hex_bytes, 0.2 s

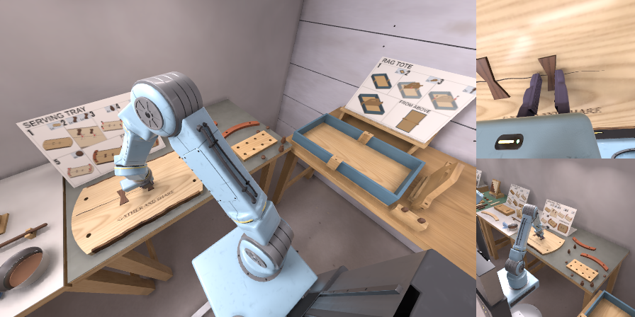R -378 578 375, -17 95 26, 82 0 57, 23. Base. Camera 616, 0 75 66, 100 0 0

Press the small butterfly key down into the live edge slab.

8068007EA800800800974800800800
